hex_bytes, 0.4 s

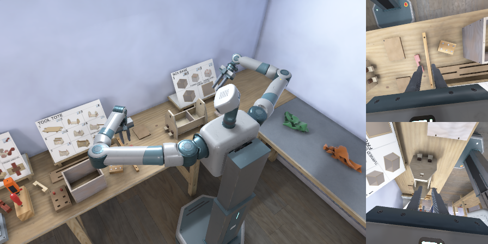R 273 1158 1503, -54 77 -34, 53 0 -85, 32. L -345 1286 1088, 1 100 0, -84 1 -55, 32. Base. Camera 2342, 2 71 70, 100 -3 0

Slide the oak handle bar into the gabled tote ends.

8047FC800800800800BF97FF7FEC92800800800BFA800800800
